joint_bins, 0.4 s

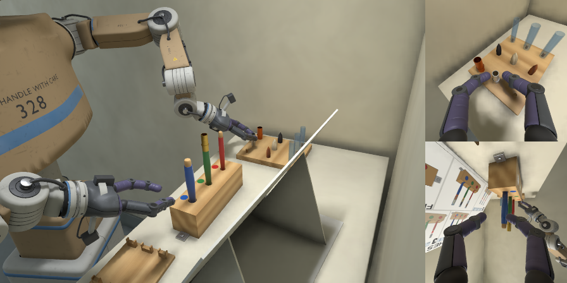R joints 76 73 -111 138 9 -26 -23, 401 -180 137, 68 61 -41, -67 74 0, 36, tips 0 -26 146, 0 26 147. L joints 96 10 -128 91 -64 -50 -77, 570 233 55, 78 26 -57, 31 -95 0, 21, tips 0 19 146, 0 -18 147. Torso joints 458. Base. Camera 588 -657 509, -14 87 -47, 99 12 -7

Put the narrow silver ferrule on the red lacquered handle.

128 128 128 128 128 128 128 72 128 128 128 128 128 128 124 130 131 125 131 125 120 0 128 123 128 128 134 128 128 128 128 128
